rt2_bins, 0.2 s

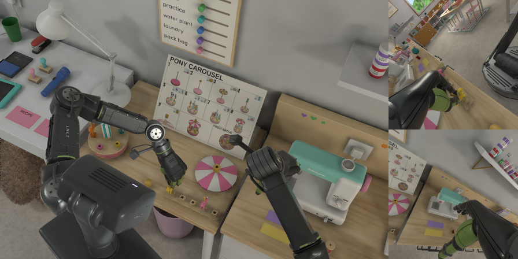R 484 -130 360, 0 0 -100, 100 0 0, 96, tips 15 -12 123, 21 106 124, 4 106 125, -13 107 122, -28 104 102. L 395 193 38, 0 0 -100, 5 100 0, 0, tips 15 -38 125, 16 -54 126, 7 -44 67, -10 -41 60, -21 -40 55. Base. Camera -112 -392 1329, 45 43 -78, 72 -70 3

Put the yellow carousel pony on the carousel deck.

0 128 128 128 128 128 128 0 128 128 128 128 128 128 128 128 128 128 128 128 128 128 128 127 129 142 128 128 130 255 128 128 128 128 128 128 128 128 128 128 128 128 128 127 127 128 128 128
